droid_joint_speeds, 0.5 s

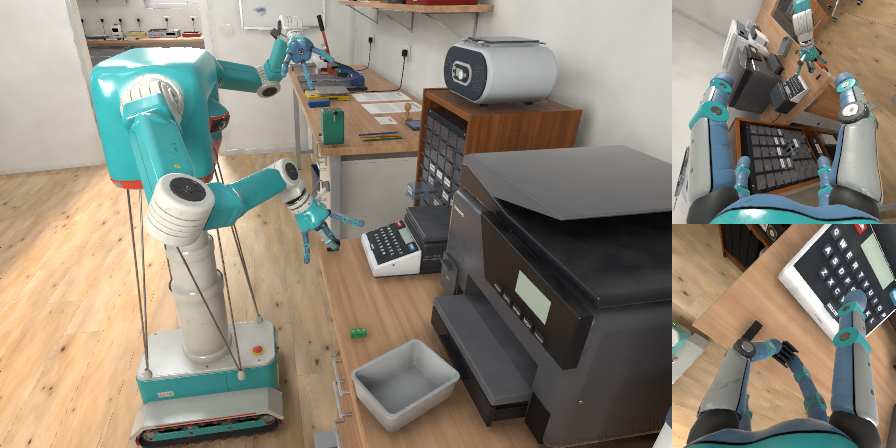R joints 19 72 -42 132 -150 68 -24, 407 -338 46, 56 0 -83, 0 -100 0, 13, tips 0 -13 123, 81 0 120, 0 14 123, -81 0 120. L joints 55 50 -15 122 -80 69 -110, 399 89 394, 15 -88 -44, -97 -6 -22, 126, tips 0 73 123, 73 0 123, 0 -73 123, -73 0 123. Torso joints 425. Camera 267 -1252 578, 14 88 -46, 99 -16 0

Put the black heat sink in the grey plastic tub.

[-0.32, 0.56, 0.38, -0.30, 0.57, -0.56, 0.18, 1.00, 0.000, 0.000, 0.000, 0.000, 0.000, 0.000, 0.000, 0.000, 0.000, 0.000, 0.000, 0.000, 0.00, 0.00, 0.00, 0.00, 0.00, 0.00, 0.00, 0.00, 0.000, 0.000, 0.000, 0.000, 0.000, 0.000, 0.000, 0.000, 0.000, 0.000, 0.000, 0.000, 0.000]
